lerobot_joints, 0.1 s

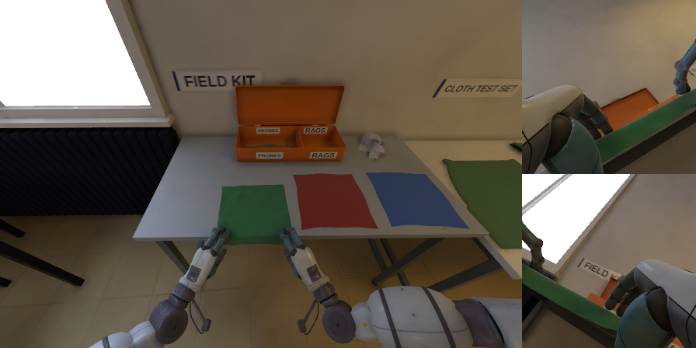R joints 59 56 -105 119 -85 -68 124, 491 -87 801, 79 38 -48, 43 22 87, 64, tips 21 16 153, 30 101 155, 6 100 154. L joints 1 43 -31 117 -122 -30 145, 494 132 796, 81 -37 -46, -42 19 -89, 66, tips 21 -16 153, 30 -102 154, 6 -102 154. Torso joints 483. Base. Head 0 45. Camera 195 0 1449, 71 0 -71, 0 -100 0
{"right_j1.pos": 59.0, "right_j2.pos": 55.6, "right_j3.pos": -104.6, "right_j4.pos": 119.4, "right_j5.pos": -85.3, "right_j6.pos": -67.7, "right_j7.pos": 124.2, "right_grip.pos": 54, "right_thumb_x.pos": 21.2, "right_thumb_y.pos": 15.8, "right_thumb_z.pos": 153.3, "right_index_x.pos": 30.1, "right_index_y.pos": 100.8, "right_index_z.pos": 154.7, "right_middle_x.pos": 5.6, "right_middle_y.pos": 100.3, "right_middle_z.pos": 154.4, "left_j1.pos": 1.2, "left_j2.pos": 43.0, "left_j3.pos": -30.6, "left_j4.pos": 117.4, "left_j5.pos": -121.9, "left_j6.pos": -29.6, "left_j7.pos": 144.7, "left_grip.pos": 55, "left_thumb_x.pos": 21.4, "left_thumb_y.pos": -15.7, "left_thumb_z.pos": 152.9, "left_index_x.pos": 29.8, "left_index_y.pos": -101.6, "left_index_z.pos": 154.5, "left_middle_x.pos": 5.8, "left_middle_y.pos": -102.1, "left_middle_z.pos": 154.3, "t1.pos": 482.6, "forward.pos": 0.0, "left.pos": 0.0, "turn_left.pos": 0.0, "pan.pos": 0.1, "tilt.pos": 45.1}

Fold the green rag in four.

{"right_j1.pos": 59.1, "right_j2.pos": 55.6, "right_j3.pos": -104.5, "right_j4.pos": 119.4, "right_j5.pos": -85.3, "right_j6.pos": -67.7, "right_j7.pos": 124.2, "right_grip.pos": 54, "right_thumb_x.pos": 21.4, "right_thumb_y.pos": 16.4, "right_thumb_z.pos": 153.3, "right_index_x.pos": 30.1, "right_index_y.pos": 100.4, "right_index_z.pos": 154.8, "right_middle_x.pos": 5.6, "right_middle_y.pos": 100.3, "right_middle_z.pos": 154.4, "left_j1.pos": 1.1, "left_j2.pos": 43.0, "left_j3.pos": -30.6, "left_j4.pos": 117.3, "left_j5.pos": -121.7, "left_j6.pos": -29.3, "left_j7.pos": 144.6, "left_grip.pos": 43, "left_thumb_x.pos": 21.5, "left_thumb_y.pos": -16.0, "left_thumb_z.pos": 152.9, "left_index_x.pos": 29.9, "left_index_y.pos": -97.7, "left_index_z.pos": 155.5, "left_middle_x.pos": 5.8, "left_middle_y.pos": -96.2, "left_middle_z.pos": 154.4, "t1.pos": 482.5, "forward.pos": -0.1, "left.pos": 0.0, "turn_left.pos": 0.0, "pan.pos": 0.1, "tilt.pos": 45.0}
